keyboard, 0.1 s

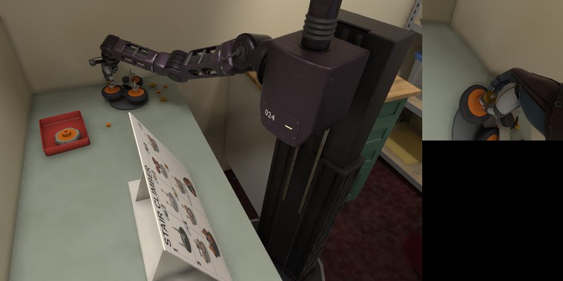R -397 640 1115, 1 100 -1, -51 1 86, 26, tips 11 20 104, 20 58 106, 4 59 104, -8 33 51, -18 33 46. Base. Camera 746, 2 65 76, 100 -2 0

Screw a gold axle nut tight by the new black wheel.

> f1 q12 x6 thumb 2 6 0 index 0 -6 0 middle 1 -3 1 ring 0 0 5 little -1 0 5
